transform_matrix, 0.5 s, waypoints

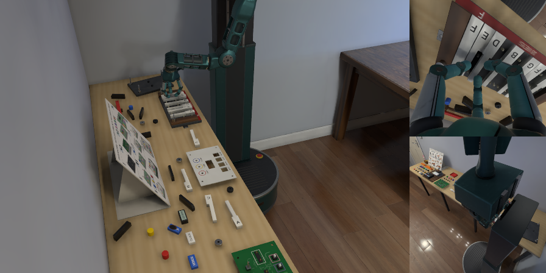R -37 -373 60, -8 0 -100, 100 -1 -8, 30, tips 0 -24 152, 20 11 152, -20 11 153. Base. Camera 1615 -692 954, -78 23 -58, 31 95 -3
matrix: 0.006 0.997 -0.081 -0.037 1.000 -0.006 0.000 -0.373 -0.001 -0.081 -0.997 0.060; gripper: 0.030; thumb: 0.000 -0.024 0.152; index: 0.020 0.011 0.152; middle: -0.020 0.011 0.153
base: 0.000 0.000 0.000

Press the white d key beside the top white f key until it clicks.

matrix: 0.005 0.993 -0.120 -0.048 1.000 -0.005 0.000 -0.366 0.000 -0.120 -0.993 0.052; index: 0.020 0.012 0.152; middle: -0.020 0.012 0.153
